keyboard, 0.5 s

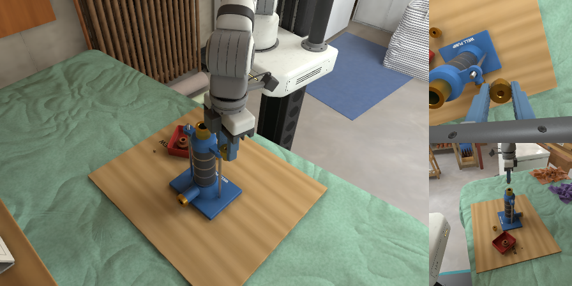R 27 483 461, 0 100 0, 50 0 -86, 28. Camera 1538, 0 71 70, 100 0 0

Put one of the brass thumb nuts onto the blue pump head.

> a12 r1 w40 q12 x28
